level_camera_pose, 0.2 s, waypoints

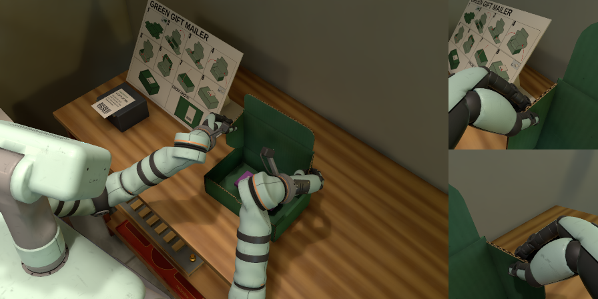R 192 854 655, 21 57 80, 97 0 -25, 0, tips 13 35 104, 18 44 105, 4 44 105. L 12 859 808, 74 58 33, 41 0 -91, 0, tips 15 -35 104, 17 -46 105, 6 -46 105. Base. Camera 1865, -1 76 65, 100 1 0
R548714414521557580597500475000t500500500i500500500m500500500 L503715452574558533541500409000t500500500i500500500m500500500 B500500500

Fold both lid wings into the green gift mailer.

R543716412523557579596500471000t506527485i498481490m501489494 L503717447573558536545500411000t501474486i499520489m498511493
